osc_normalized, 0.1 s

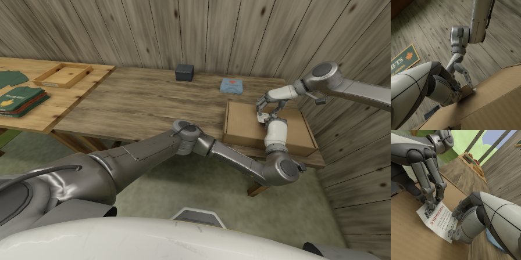R 630 -261 92, 7 3 -100, 6 100 3, 34, tips 15 26 134, 25 76 135, 6 76 135, -11 76 132. L 547 -258 104, 82 -4 -57, -57 2 -82, 0, tips 18 -45 133, 26 -56 135, 7 -57 134, -11 -47 60. Base. Head 9 52. Camera 129 8 536, 61 9 -79, 15 -99 0

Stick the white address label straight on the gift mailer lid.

[0.000, 0.000, 0.000, 0.000, 0.000, 0.000, 0.34, 0.000, 0.000, 0.000, 0.000, 0.000, 0.000, 0.000, 0.000, 0.000, 0.000, 0.000, 0.000, 0.000, 0.000, 0.000, 0.000, 0.000, 0.000, 1.00, 0.000, 0.000, 0.000, 0.000, 0.000, 0.000, 0.000, 0.000, 0.000, 0.000, 0.000, 0.000, 0.000, 0.000, 0.000, 0.000, 0.000]
